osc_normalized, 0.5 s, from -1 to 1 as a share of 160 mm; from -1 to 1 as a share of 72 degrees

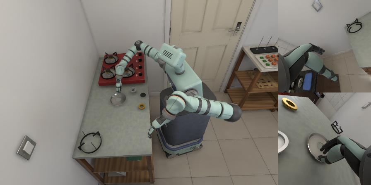R 535 -246 46, 6 11 -99, 49 86 12, 14, tips 13 26 104, 20 53 106, 5 53 106. L 400 427 385, 0 0 -100, -97 -25 0, 81, tips 13 10 103, 18 -89 104, 3 -90 105. Base. Camera 530 816 1118, -11 -67 -73, -96 26 -9

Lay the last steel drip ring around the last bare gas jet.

[0.001, 0.000, -0.182, 0.000, 0.001, 0.007, 0.87, -0.001, 0.034, -0.003, 0.000, -0.039, 0.000, -0.001, -0.028, -0.002, 0.000, 0.000, 0.000, 0.000, 0.000, 0.000, -1.00, 0.000, 0.000, 0.000, 0.000, 0.000, 0.000, 0.000, 0.000, 0.000, 0.000, 0.000, 0.000]
